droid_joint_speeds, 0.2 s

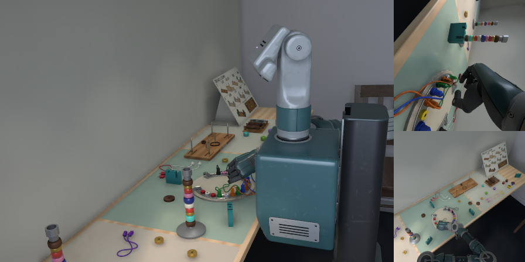R joints 95 133 -115 128 122 -30 -121, 312 -414 67, 69 -27 -67, 36 93 0, 10, tips 18 29 107, 17 65 108, 6 44 74, -10 41 64, -21 39 59. Torso joints 625. Base. Camera -61 842 699, 35 -88 -32, -93 -35 -6

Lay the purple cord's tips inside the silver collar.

[-0.77, -0.34, 0.90, 0.32, -0.34, 0.24, 1.28, 0.89, 0.000, 0.000, 0.000, -0.002, -0.005, 0.002, 0.000, 0.000, 0.000, 0.000, 0.000, 0.000, 0.000, 0.000, 0.000, 0.000, 0.000, 0.000, 0.00]
